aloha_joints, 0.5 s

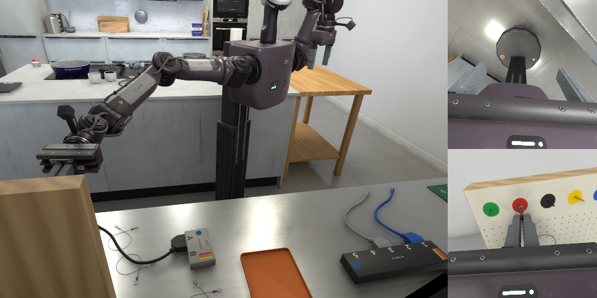R joints 59 110 -98 48 25 13 -58, 279 -981 336, 72 -68 -9, -69 -73 0, 4. L joints 170 11 -112 104 -60 74 -171, 307 -19 445, 0 0 -100, 0 -100 0, 110. Torso joints 750. Base. Camera 777 -1061 655, -59 65 -49, 73 69 4
[2.962, 0.187, -1.951, 1.813, -1.053, 1.300, -2.993, 1.00, 1.025, 1.914, -1.710, 0.840, 0.440, 0.227, -1.014, 0.04, 0.750, 0.000, 0.000, 0.000]

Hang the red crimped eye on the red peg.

[2.962, 0.187, -1.951, 1.813, -1.053, 1.300, -2.993, 1.00, 1.032, 1.866, -1.709, 0.773, 0.433, 0.245, -1.008, 0.00, 0.750, 0.000, 0.000, 0.000]
